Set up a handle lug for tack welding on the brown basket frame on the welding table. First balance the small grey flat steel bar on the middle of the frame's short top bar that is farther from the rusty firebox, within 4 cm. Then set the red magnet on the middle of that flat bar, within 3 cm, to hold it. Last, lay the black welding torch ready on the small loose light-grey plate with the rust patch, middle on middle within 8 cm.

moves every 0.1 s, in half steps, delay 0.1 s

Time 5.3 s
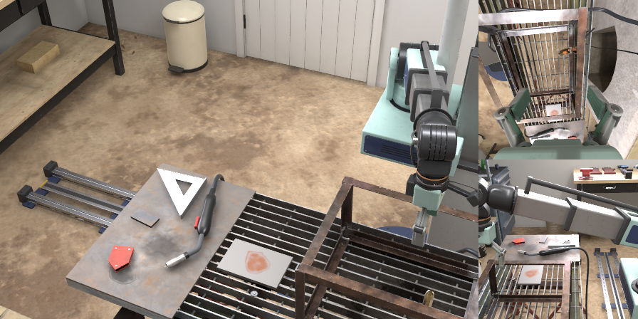C540 R593767501502600492453494412096e597719529

hold
R490502508
R473508521
R447514541498502499500
R422520560497506498500
R402526573494510498500
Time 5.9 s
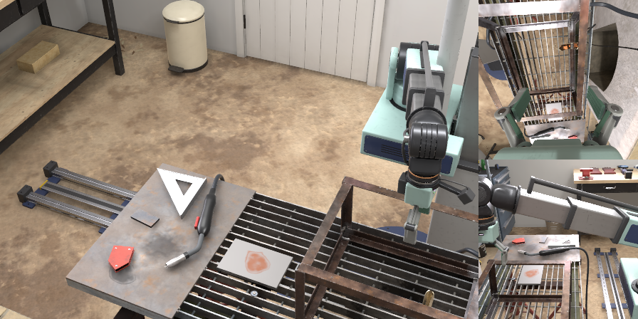C540 R586769507503600491452494412096e591720535

R392528581491514499500
R388530583490520498500
R387528585486524495500
R387528585483530496500
R387528585482534495500
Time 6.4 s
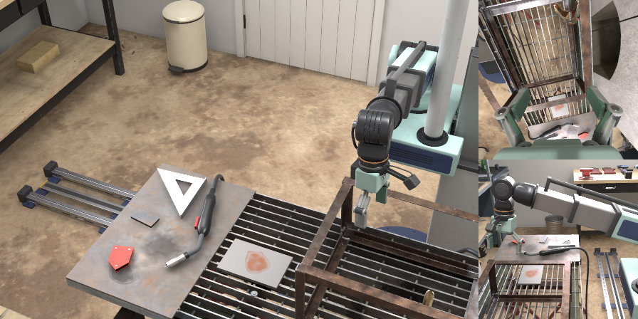C540 R563775524504598483440488421096e571727555

R387528585479536495500
R387528585480536493500
R386530586479536495500
R387530585480538493500
R386532583479538495500
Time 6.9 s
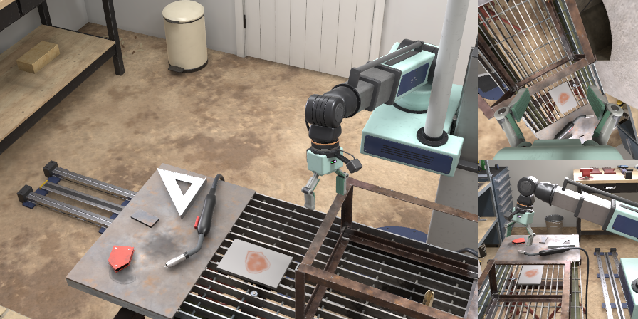C540 R539781542502594467421481442096e553735579

R385532581479538495500
R383534580479538495500
R383536577480538493500
R382540574480538493500
R381542573480538493500
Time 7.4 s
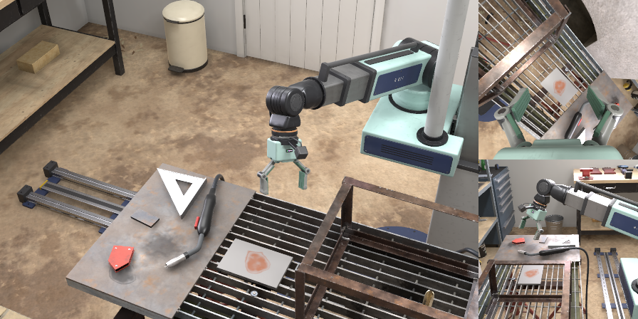C540 R515788558496588453407479469096e536744600

R380546570479536495500
R380546567479536495500
R379548564479538495500
R379550564480538493500
R378550563479538495500
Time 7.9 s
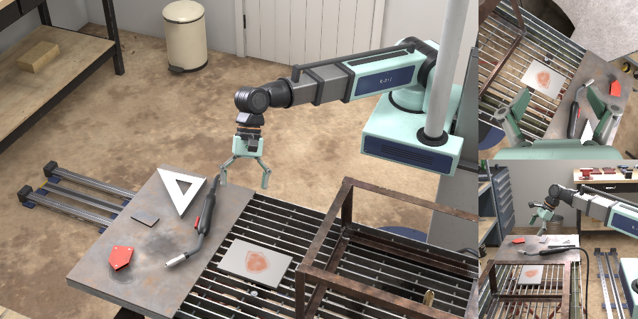C540 R489798572486581443402481498096e519756617

R378550563479538495500
R379550562479538495500
R380550563479538492500
R379550564479538492500
R379552564480538493500
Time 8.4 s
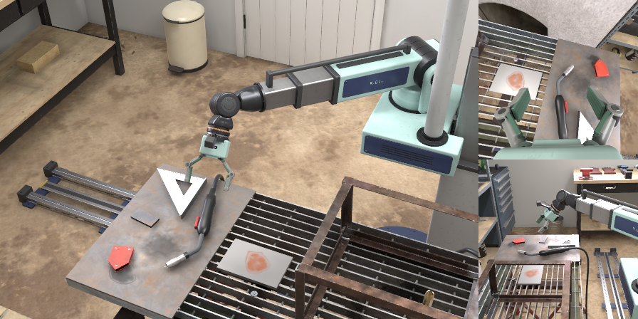C540 R464809585473572436404488527096e502769630

R379550564482536495500
R379552564482534495500
R380554563483530496500
R380558560485526497500
R385568556490520498500
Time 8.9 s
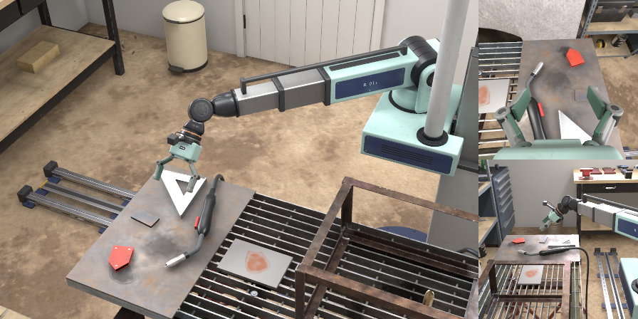C540 R438820598461565435413497549096e485782642

R388576551492516497500
R405586538
R422590524497506500500
R449580511
R469562503
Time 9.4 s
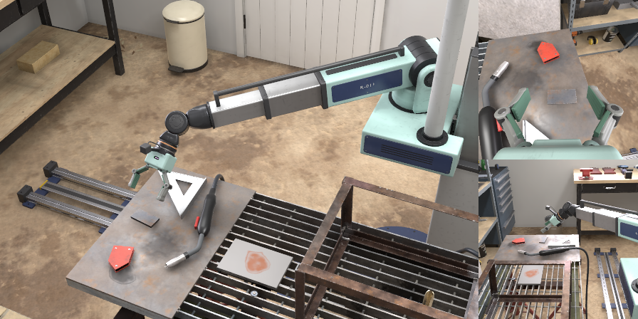C540 R419837606457563435417500555096e468798647

R486538500
R494522498
hold
hold
hold
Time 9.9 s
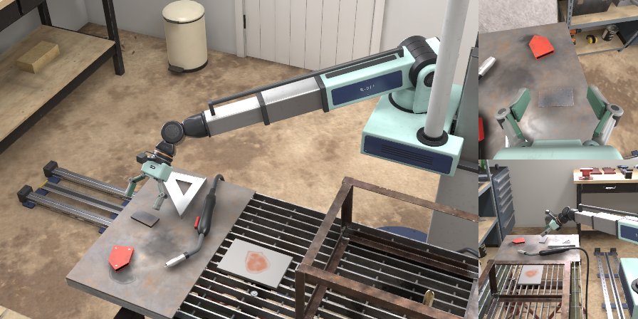C540 R417842606456563435417500556096e466802647

R504516498
R506534495
R505554489501498498500
R502562487
R498558489
R499544492
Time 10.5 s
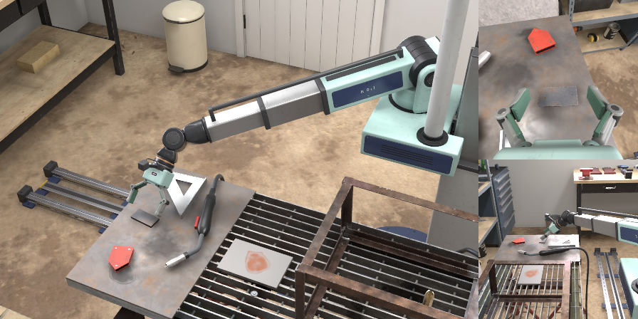C540 R418851604457563435417500555096e466811645

hold
R500510497
R500502500
R500500500500500500470
hold
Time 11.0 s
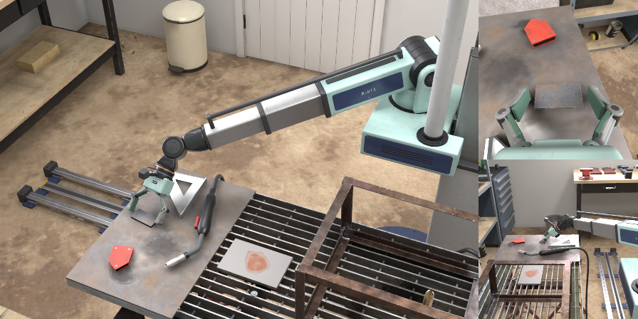C540 R418855603457563435416500555096e466813645

hold
hold
hold
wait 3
R497490498
R498468499
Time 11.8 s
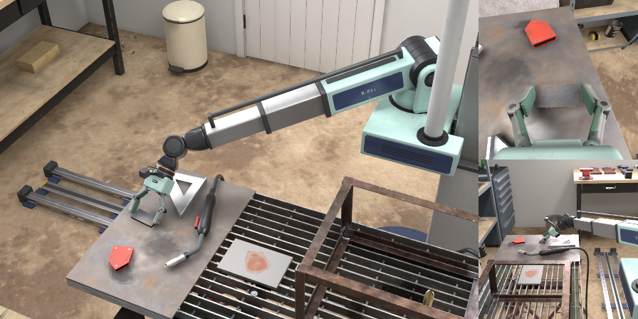C540 R418854603457563435417500555079e466813645

R502434497
R513404495
R532388486500496500500
R552384475500492500500
R580394463500486500500
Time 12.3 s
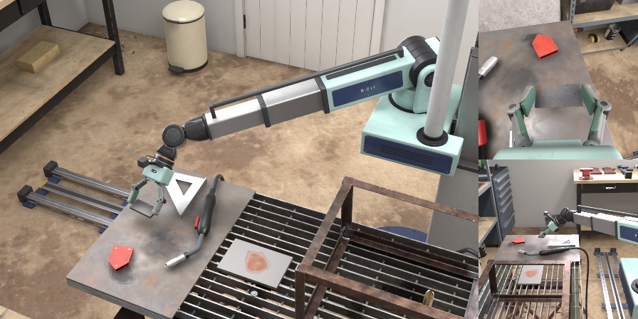C540 R421839602458564435416500554079e470797644

R598412454499484502500
R612428449499480502500
R618438446497476500500
R619444444498474499500
R621444443498474499500
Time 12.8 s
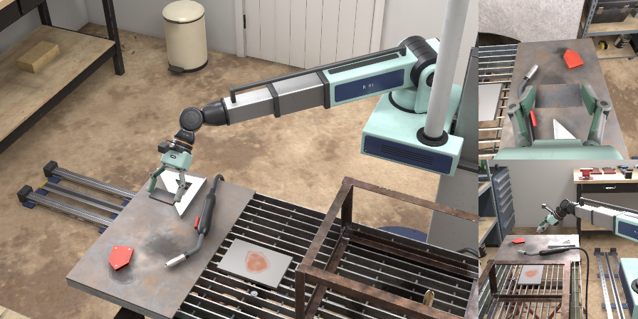C540 R442822592467563430410500543079e486783638

R621446443500474500500
R622444444500476500500
R622444444500476500500
R622444444498474499500
R622444444498474499500
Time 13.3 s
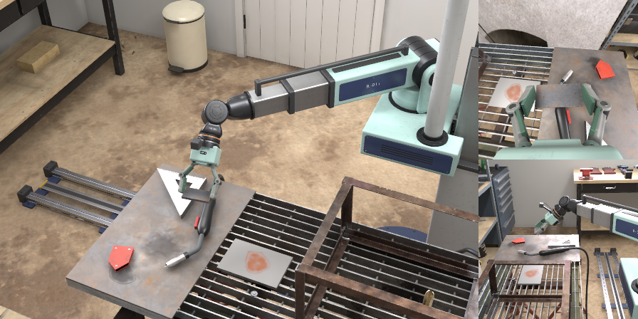C540 R467810580480563425403500526079e504773631

R619446444498474499500
R619446444500474500500
R622446444500474500500
R622446444500474500500
R624448445498476499500
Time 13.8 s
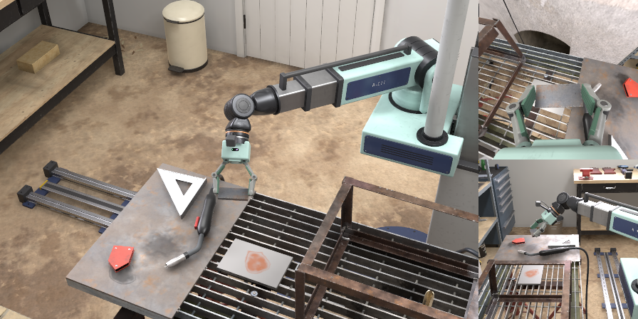C540 R493799568494564423400500508079e520764622

R624452445498474499500
R625458443498476499500
R628464443498476499500
R628472443500480500500
R629482444500484500500
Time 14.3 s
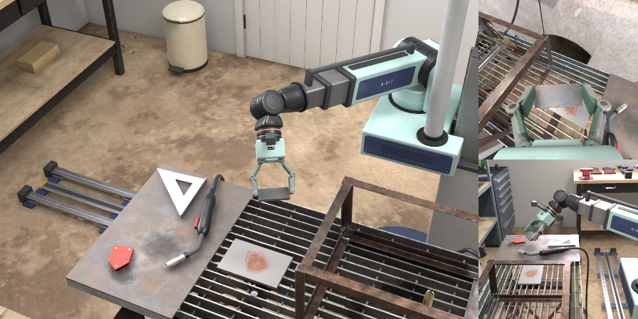C540 R519790556508563423400500490079e537757613

R628492446500488500500
R618508450
R599520459498496499500
R567526471
R539526483
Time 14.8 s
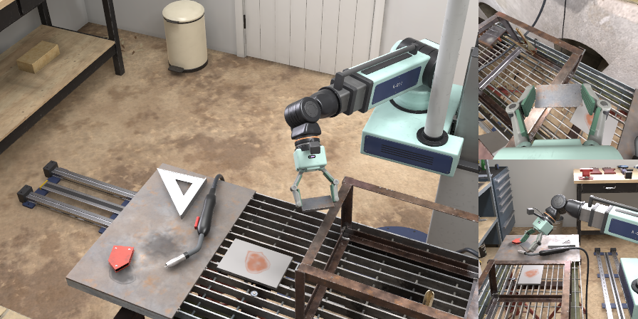C540 R544790546513563424401500484079e555759606

R516520494
R506512499
hold
hold
hold
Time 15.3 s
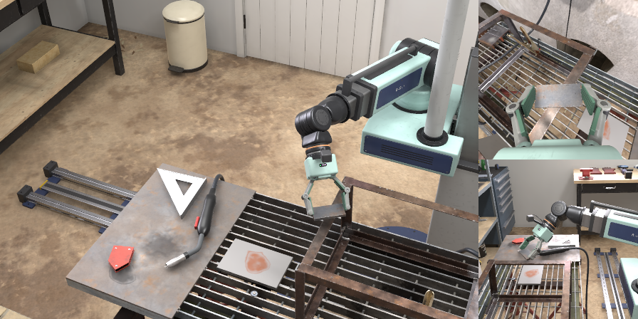C540 R547794544513563423401500483079e557761606

R502514501
R504528501
R504542501
R504542501
R503536502
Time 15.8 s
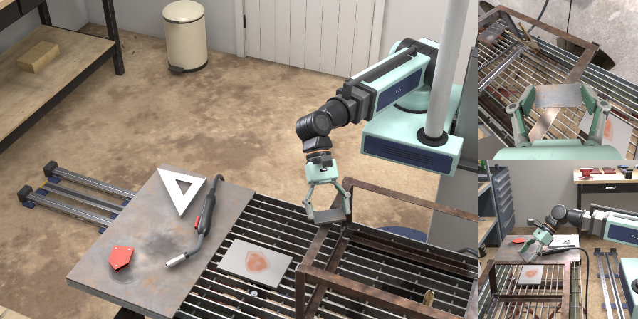C540 R548799544513563423401500483079e558766606

R502524501
R502512501
hold
hold
R500502500500500500516
hold
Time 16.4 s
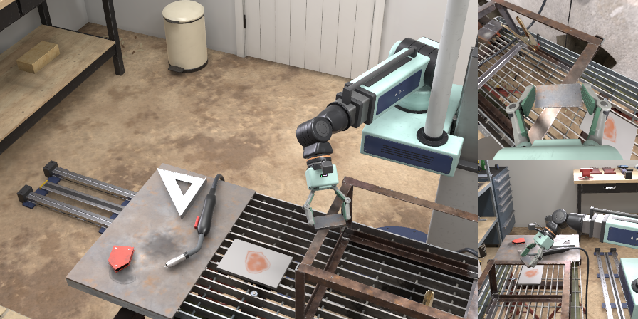C540 R548802545513563423401500483079e558768606

hold
hold
hold
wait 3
R499482504
R495460511
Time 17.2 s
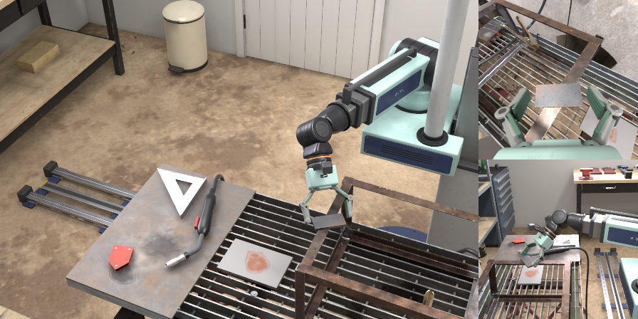C540 R548803545513563423401500483095e558768606

R477436523
R453426533
R416440539
R389464540500502500500
R372490540500504500500
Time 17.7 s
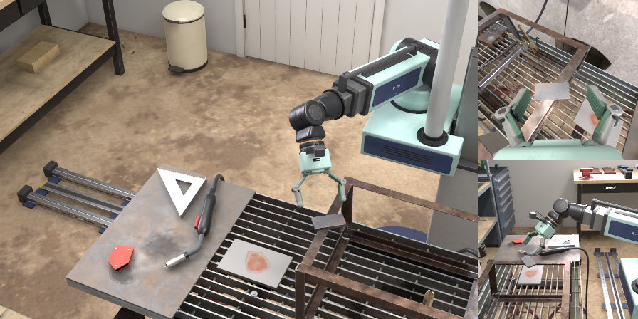C540 R539790550513563423401500484095e548758611

R364504537500506500500
R364514537498508499500
R364520534498508499500
R365528533499510502500
R366534528499510502500
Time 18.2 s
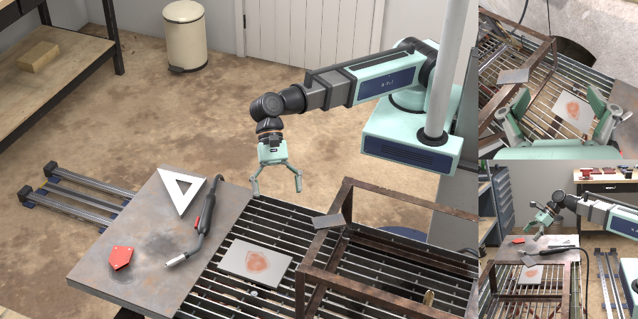C540 R511792558510562422401501488095e524760616

R367538526499510502500
R367540526500510500497
R367542526500510500500
R368540525500510500500
R368542525500510500500
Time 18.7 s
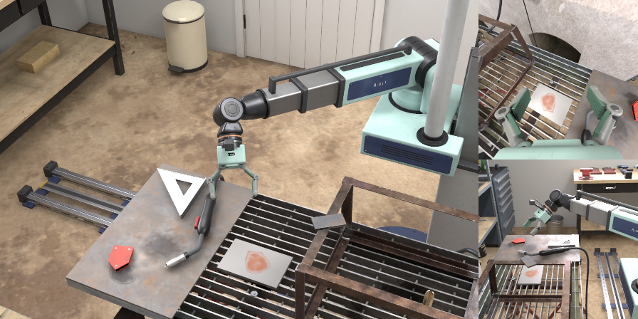C540 R483800564504562421400500495093e501767619

R365540525500510500500
R367542526499510502500
R367542526499508502500
R368542525499508502500
R368540525500510500497
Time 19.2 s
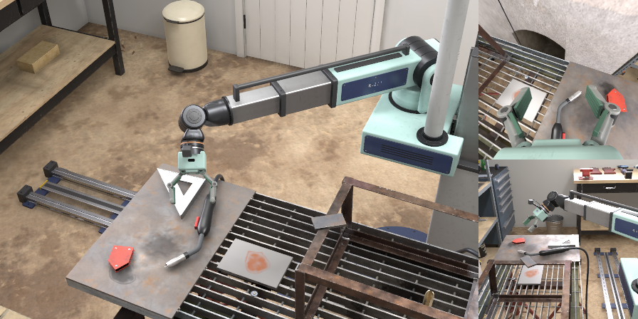C540 R455808569499561421400500501092e476775623

R368542525500510500500
R368542525500510500500
R368548525500508500500
R370554522500508500500
R378566517
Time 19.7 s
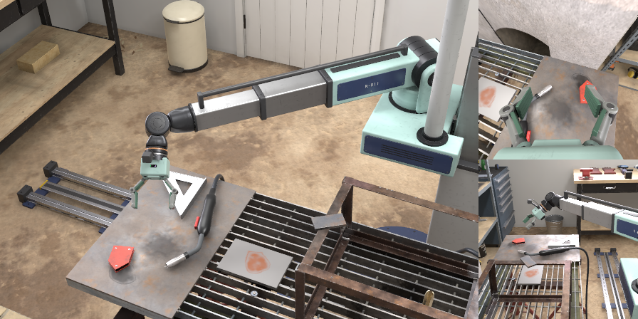C540 R427818574495561421400500507089e452783626

R387574511499504502500
R410584503
R435582496500502500500
R463568494
R482548495
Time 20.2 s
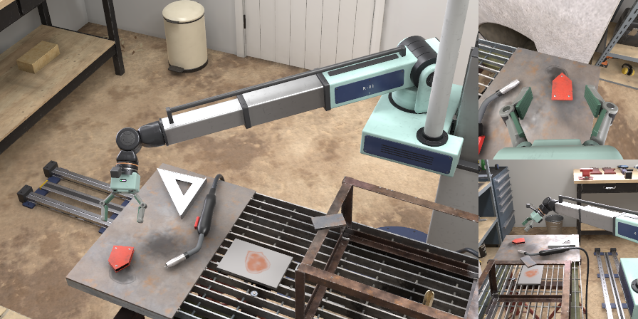C540 R407834575493560421400500509089e434798627

R495526497
R500514497
hold
hold
hold
